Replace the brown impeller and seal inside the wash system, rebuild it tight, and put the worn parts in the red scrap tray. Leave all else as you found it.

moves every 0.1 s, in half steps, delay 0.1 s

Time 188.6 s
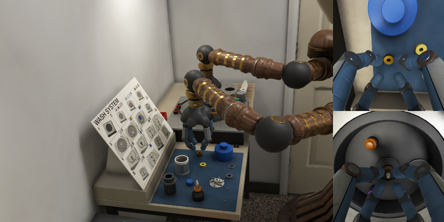C525 R532683633500600500552500415029t500476679i524500678m500524679r476500679e614622569 L514687564500600500553500415036t500527679i528500679m500472678r472500679e567630475

R502512501
R502526501
R502532501
R502530501
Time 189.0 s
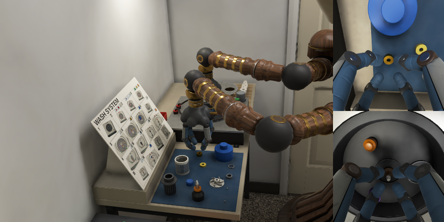C525 R531686633500600500552500415029t500476679i524500678m500524679r476500679e613623569 L514687564500600500553500415036t500527679i528500679m500472678r472500679e567630475

R502524501
R502518501
hold
R504502502
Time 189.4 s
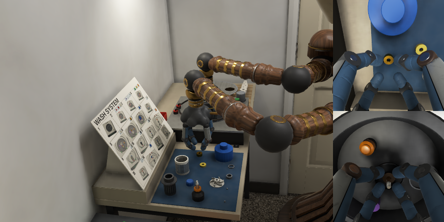C525 R531692633500600500552500415029t500476679i524500678m500524679r476500679e613626569 L514687564500600500553500415036t500527679i528500679m500472678r472500679e567630475

hold
R504498502500502500500
R502498501
hold
hold
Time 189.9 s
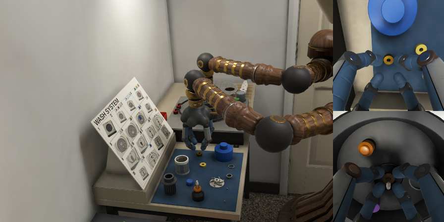C525 R531692633500600500551500414029t500476679i524500678m500524679r476500679e613626568 L514687564500600500553500415036t500527679i528500679m500472678r472500679e567630475

hold
Rt500504500i496500500m500495500r506500500
hold
Rt500504500i495500500m500494499r506500499
Rt500504500i495500500m500494499r506500499
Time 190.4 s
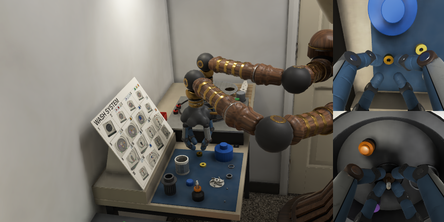C525 R531692633500600500551500414022t500479679i521500679m500521679r480500679e613627569 L514687564500600500553500415036t500527679i528500679m500472678r472500679e567630475

Rt500504500i500499500m500499500r501500499
Rt500501500i498500499m500499499r502500499
Rt500504497i491500495m500492495r509500495
hold
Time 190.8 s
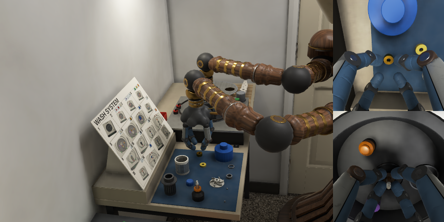C525 R531692633500600500551500414019t500481679i520500679m500520679r481500679e613626569 L514687564500600500553500415036t500527679i528500679m500472678r472500679e567630475

Rt500505498m500492497
Ri495500498r506500498
Rt500502499i493500497m500494498r507500497
Rt500502499i492500497m500493497r508500497
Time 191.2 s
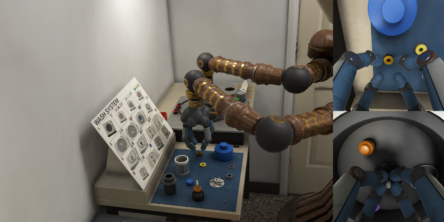C525 R531692633500600500551500414009t500486677i516500677m500514677r486500677e613626569 L514687564500600500553500415036t500527679i528500679m500472678r472500679e567630475

Rt500502499i491501496m500492496r509501496
Rt500503498i490501494m500492495r510501494
Rt500504498i489501494m500490495r511501494
Rt500504497i488500493m500489493r512501493
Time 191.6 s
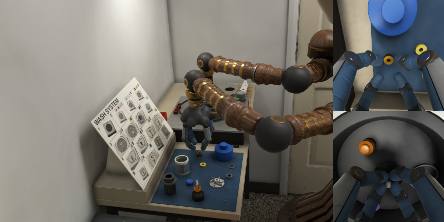C525 R531692633500600500551500414008t500486676i516500678m500514677r486499678e613626569 L514687564500600500553500415036t500527679i528500679m500472678r472500679e567630475

Rt500505497i487500492m500488493r513501492
Rt500506497i486500492m501487492r514501492
Rt500507496i484500491m501486491r515501491
Ri483500490m501485491r516502490
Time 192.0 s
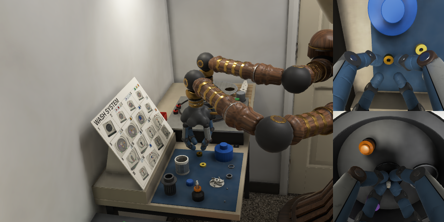C525 R531692633500600500552500414007t500487676i516500677m499514677r486498677e613626569 L514687564500600500553500415036t500527679i528500679m500472678r472500679e567630475

Rt500508495m501484490r517502489
Rt500509495i482499489m502483490r518502489
Rt500509494i481499488m502482488r519502488
R504492502t500510494i479499487m502481488r520502487
